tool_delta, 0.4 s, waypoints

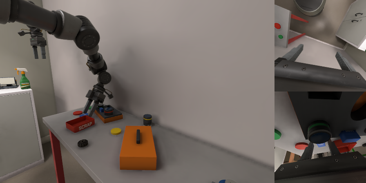R -265 269 663, -36 84 -41, 75 0 -66, 46. L -651 -27 903, 0 100 0, -82 0 57, 110. Base. Camera 289, 0 22 98, 100 -1 0

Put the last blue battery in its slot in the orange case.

R502500503499500500476 L500499499 B500500500
